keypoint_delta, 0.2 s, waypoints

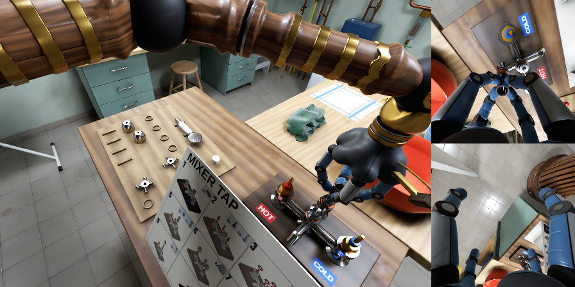R 298 246 -369, 0 100 0, -41 0 91, 195, tips 0 -110 179, 109 0 179, 0 109 179, -109 0 179. L 316 420 263, 1 100 -1, -57 0 -82, 22, tips 0 19 179, 21 0 179, 0 -22 178, -21 0 178. Base. Camera 569, 3 71 70, 100 -4 0

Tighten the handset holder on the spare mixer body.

R500500500m500500500 L500500500500500522498500481t500491495i487500493m499513493r512500494 B500500500
